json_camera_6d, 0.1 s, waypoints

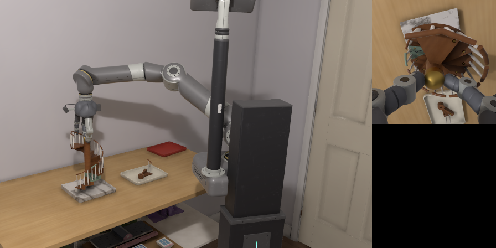R -456 59 1845, -4 96 28, -42 -27 87, 23, tips 0 -24 175, 30 98 175, 0 22 178, -30 99 175. Base. Camera 873, 4 -96 -29
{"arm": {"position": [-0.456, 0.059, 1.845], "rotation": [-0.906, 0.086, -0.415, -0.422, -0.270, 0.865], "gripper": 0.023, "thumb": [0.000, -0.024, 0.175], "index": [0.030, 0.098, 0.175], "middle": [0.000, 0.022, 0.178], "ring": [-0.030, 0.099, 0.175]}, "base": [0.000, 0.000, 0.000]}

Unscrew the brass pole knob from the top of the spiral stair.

{"arm": {"position": [-0.458, 0.059, 1.845], "rotation": [-0.346, 0.252, -0.904, -0.937, -0.129, 0.323], "gripper": 0.009, "thumb": [0.000, -0.003, 0.166], "index": [0.030, 0.094, 0.177], "middle": [0.000, -0.013, 0.161], "ring": [-0.030, 0.100, 0.175]}, "base": [0.000, 0.000, 0.000]}
